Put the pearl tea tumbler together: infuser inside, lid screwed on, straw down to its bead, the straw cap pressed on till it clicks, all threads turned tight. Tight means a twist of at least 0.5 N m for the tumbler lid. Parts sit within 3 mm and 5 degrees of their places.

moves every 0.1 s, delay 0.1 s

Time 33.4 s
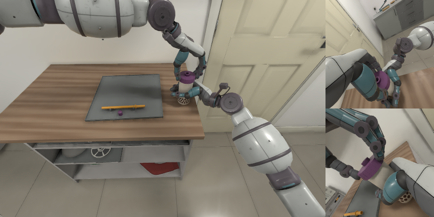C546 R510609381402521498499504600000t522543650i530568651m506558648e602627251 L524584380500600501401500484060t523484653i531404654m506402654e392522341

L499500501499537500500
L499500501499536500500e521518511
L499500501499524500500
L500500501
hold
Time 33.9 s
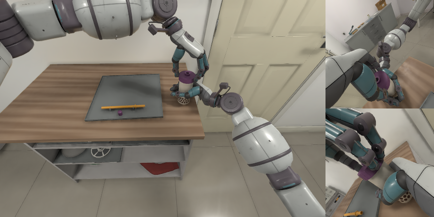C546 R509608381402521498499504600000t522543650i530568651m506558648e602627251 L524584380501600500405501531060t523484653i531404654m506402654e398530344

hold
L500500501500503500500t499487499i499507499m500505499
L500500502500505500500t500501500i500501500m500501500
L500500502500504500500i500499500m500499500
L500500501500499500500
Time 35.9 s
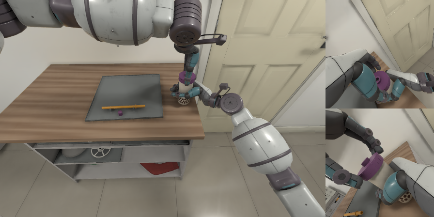C546 R509609381402521499499503600000t521544650i530568651m506558648e602627251 L525584381503600499497499400076t522490653i530394655m506394654e408516346

L500501502500445502500
L500500501500445502500e560482507
L499501501500446502500t499497500i500502500m500502500e563462499
L499498501500445502500t499494500i500505500m500505500e564449491
L499498500500451502500
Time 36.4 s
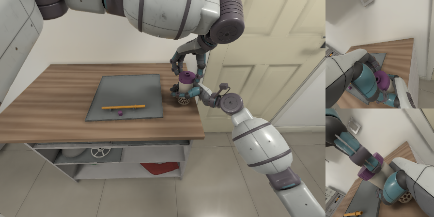C546 R509609381402521499499503600000t521544650i530568651m506558648e602627251 L525585382503600501581498442072t521488653i530396655m506396654e437503348

L499498500499471502500t500495500i500505500m500505500
L499501501499496502500t500501500i500505500m500505500
L499501500499524501500i500505500m500505500e487494498
L501500498500544501500i500505500m500499500
L501499498500553500500i500505500e458490494
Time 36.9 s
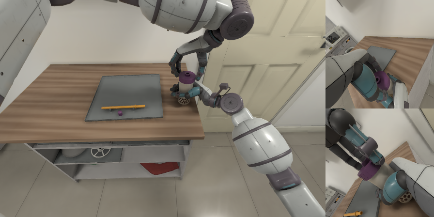C546 R510609381402521499499503600000t521544650i530567651m506558648e602627251 L525585382501600500577500437065t521488653i530403655m506402654e437501347

L501500498500555500500t500494500i500503500m500502500
L500500498500555500500t501484499i500508499m500507499e445499492
L500500498499554499500t501475497i500513498m500509498
L500500498499554499500t501475497i500514498m500508499e442511490
L499501498500553499500t501474496i500516497m501510498e445515489
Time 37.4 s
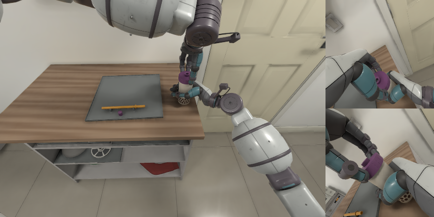C546 R509609381402521499499503600000t521544650i530568651m506558648e602627251 L525585381499600500492500400061t522485653i530405655m505403654e411501343

L499500498500549498500
L499500499499544498500e461514490
L499500500499540499500
L499500500499535499500
L499500500499533499500e484513497
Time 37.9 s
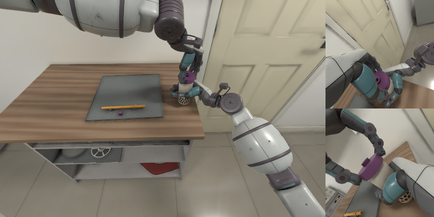C546 R509609381402521499499504600000t522544650i530568651m506558648e602627251 L525585380499600501425500434060t523485653i530405654m506403654e395508339

L498500500499532499500
L499500500499532499500e492525503
L499500500499532499500e495541507
L498500501499532500500
L498500501499534500500
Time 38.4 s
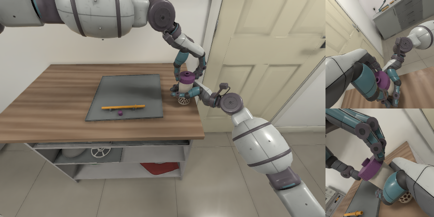C546 R509609381402521499499504600000t522544650i530568651m506558648e602627251 L524585380500600501402501480060t523485653i530405654m506403654e391517340

L499500501499536500500
L499500501499536500500
L499500501499524500500t499475496e517509508
hold
hold
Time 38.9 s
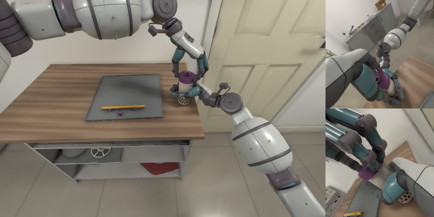C546 R509609381402521498499504600000t522544650i530568651m506558648e602627251 L524585380501600501405500531060t523485653i530405655m506403654e398530344

L500500500
Lt499481498i499512498m500507499
L500500501499503500500t500494500i500504500m500502500
L500499501500506501500t500501500i500499500m500499500
hold
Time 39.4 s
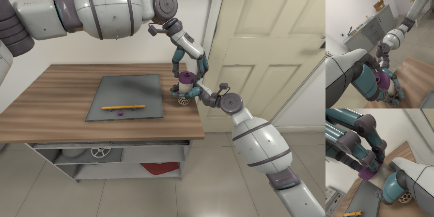C546 R510609381402521498499504600000t522544650i530568651m506558648e602627251 L524585380501600501406500535063t523486654i531404655m506402654e399530345

L500500501500499500500t499500500m500499500
L500500501499484500500t499501500i500499500
L500500501500468500500t499503500i500498500m500497500
L501500500500462500500t499506500i500492500m500493500e479477488
L501499499500463499500t499504500i499491500m500493500
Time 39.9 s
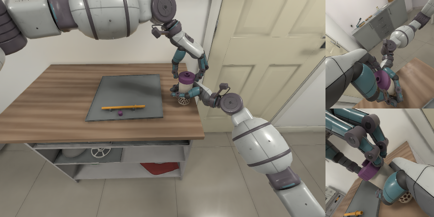C546 R510609381402521498499503600000t522544650i530567651m506558648e602627251 L524585380500600500400500501070t523489654i531399655m506398654e394525342

L502499500500465499500t499501500i499493500m500496500
L502499501501467499500i499499500
Rt506527489 L501500500501467500500
L501500500501467500500e503493500
L501500500501466500500e505507504
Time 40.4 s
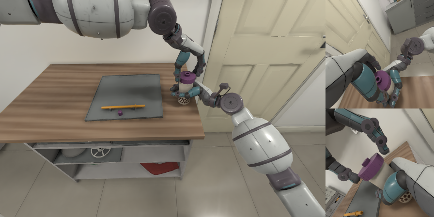C546 R509608381402520499499503600000t522544649i530568651m506558648e602627251 L525585380500600500417500444076t522491653i530394655m506394654e392516340

L501501501501463500500
L501501501500461500500
L502499501501457500500e530489510
L502500501501452501500
L501500502501449501500e550485513
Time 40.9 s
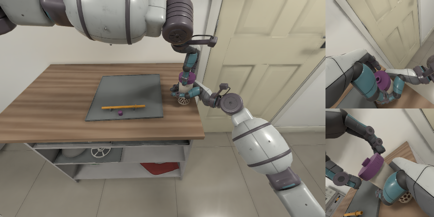C546 R509609381402520499499503600000t522544649i530568651m506558648e602627251 L525585381502600500477500403076t522491653i530394655m506394654e403515344

L501500502500448501500
L500499502500448501500e556491511
L500500501500448502500e556492509
L499500500500448502500e560475502
L499500500500448502500m500501500e560462495
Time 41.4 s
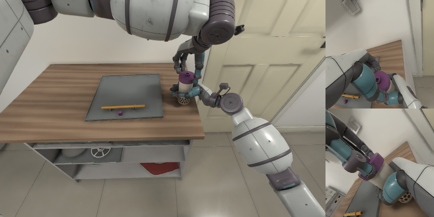C546 R509609381402520499499503600000t522544649i530568651m506558648e602627251 L525585382503600500564498423076t522490653i530394655m506394654e429508348

L499498501500448502500t499496500i500503500m500504500e557462491
L498499500499448502500i500504500m500505500e549476492
L499499500499462502500t500496500i500504500m500505500e534486494
Lt500496500i500505500m500505500
L500499500500512501500i500505500m500505500
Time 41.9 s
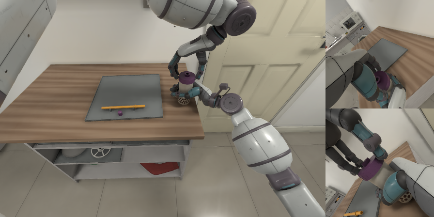C546 R509609381402520499499503600000t522544649i530568651m506558648e602627251 L524585382501600501599499483067t521486653i530399655m506400655e448497345

L500500499500538500500t500496500i500505500m500501500e479488496
L501499499500553500500t500501500i500505500m500499500
L501500498500557500500i500501500e457488494
L501500498500558500500t500490499i500506499m500504499e446504498
L501500498500558500500t501473496i500515497m500510498
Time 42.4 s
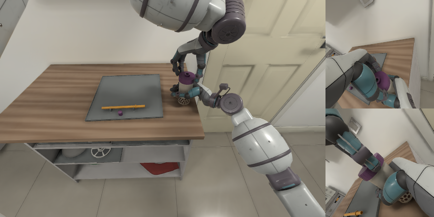C546 R509609381402521499499503600000t522544649i530567651m506558648e602627251 L525585382500600500552500415064t522487653i530403655m506401654e431493344

L500501498500557499500t502460492i500524495m500514497
Rt504526491 L499500498500557499500t502461492i500524495
L499500498500554499500t502459491i500526495m501515497e440517490
L499500498500550498500
L499500498500546498500t499460491e459515490
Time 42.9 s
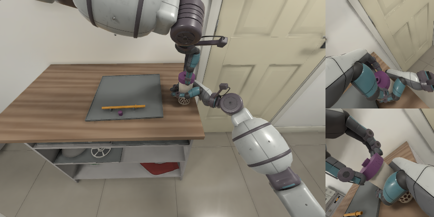C546 R510609381402521499500503600000t522544649i530567651m506558648e602627251 L525585381499600500460500409059t525484653i531405655m505404654e403501340

L499500499499541498500t498459490i499525494
L499501499499537499500t493460490
L499501499499536499500e485515498
L500501498499536499500t484461490i500527494m502511497
L499501499499535499500t481461490e492527504
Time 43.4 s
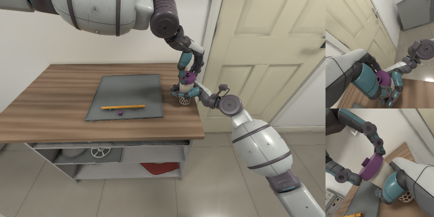C546 R509609381402520502503503600000t524547649i530568651m506558648e602628250 L525585380500600501413501450057t536482653i529404654m504406654e393507338

L499501500499534500500e495541508
Rt502522492 L498502501499534500500t480462490i501524494m503512497e498551510
L497502501499535500500e504547511
L497502503499535500500t480464490i501519495m502514496
Ri499482493 L498502505500534500500t493468492i499515496m500513497
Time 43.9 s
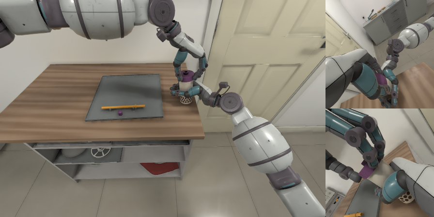C546 R510608382402520498500507600000t527549648i530571652m506558648e603626252 L524584378501600500400501505040t531472652i531418652m506405654e393527342

L499502506500531500500
L499501506500520501500t494470491i499516496m501521496
hold
Lt489475491i499518495m501520495
Lt489474491i499518495m501520495
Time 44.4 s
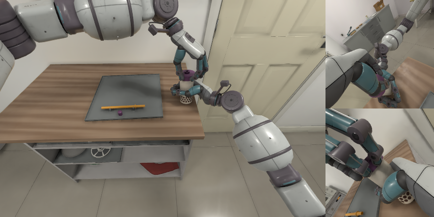C546 R510608382402520496498507600000t528549648i528570651m506558648e602626253 L524584379500600500405500533027t538462651i530422652m505408655e398531345

Lt491475491i499516495m501517496
Lt489489497i500504499m501510498
L499502506t490513502i500483502m501494500
Lt489528502i500473502m501486499
Lt484531502i500470501m501485499
Lt485528500i500482500m501487499
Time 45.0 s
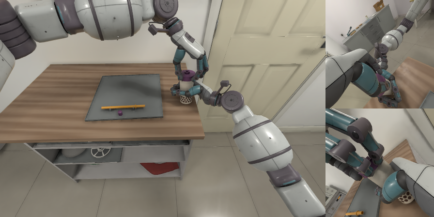C546 R510608381402520496498507600000t525549648i528569651m506558648e602626252 L524585380500600501405500532059t533480653i530403655m505399655e399531345

Lt486514498i500494500m500495500
Lt495501499m500499500
Lt500495500m500502500
Rt504521492i501485495 Lt503494501i500501500
hold
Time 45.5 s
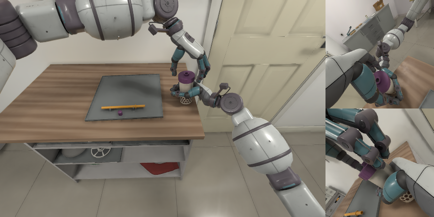C546 R509608381402520499499503600000t523549648i528568650m506558648e602627251 L524585380500600501406500533082t520494653i530392655m506392654e399531345

hold
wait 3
Rt505521492
hold
hold
hold
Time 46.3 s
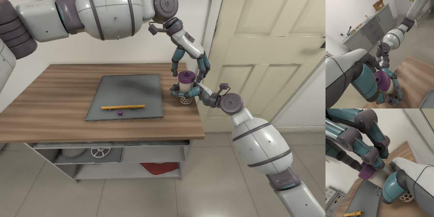C546 R509608381402520499499503600000t525549648i530568651m506558648e602627251 L524585380500600501406500533080t521492653i530392655m506392654e399531345

hold
L500500500500484499500e489491495
R499500500500500501500 L501501500499467499500
Rt505521492i499484494 L500499499499461499500
R498500499500500502500 L501499498500463499500e484478490
R499500500500500502500 L501499499501466499500
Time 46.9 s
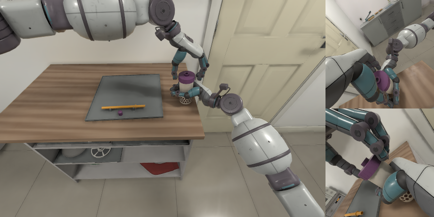C546 R509609381402519499499503600000t526549648i530568651m506558648e602628251 L524585380500600499401500485080t521492653i530392655m506392654e392524341

R499500500500500502500 L502500500501467499500
R499500500500500502500 L501501500500467500500
R499500500500500502500 L501500500500467500500e503504502
R499500500500500502500t505521492 L501499500501471500500e505517505
R499500500500500503500 L501501501501483500500
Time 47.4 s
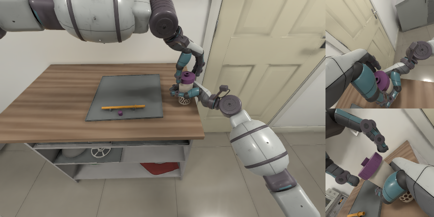C546 R509608381401515499499503600000t526549648i530568651m506558648e599629250 L525585380501600499425500434080t521492653i530392655m506392654e391522341

R498500500500500503500
hold
R499500500500500501500
hold
Rt505521492
